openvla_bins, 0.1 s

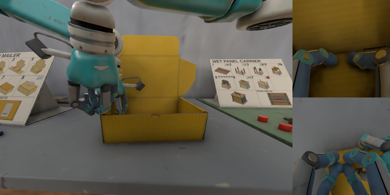R -111 25 224, -23 80 55, 70 -26 67, 9, tips 0 -13 123, 13 0 123, 0 10 121, -6 0 120. L -108 64 317, -4 97 22, 64 19 -75, 16, tips 0 20 118, 17 0 118, 0 -9 114, -7 0 115. Base. Head 0 12. Camera 158, 0 -98 -21

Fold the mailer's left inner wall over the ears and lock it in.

127 127 128 128 128 128 39 128 128 128 128 128 128 128 129 128 126 128 128 128 127 128 128 128 128 48 128 136 132 140 128 134 128 116 134 113 128 135 128 128 128 128 128
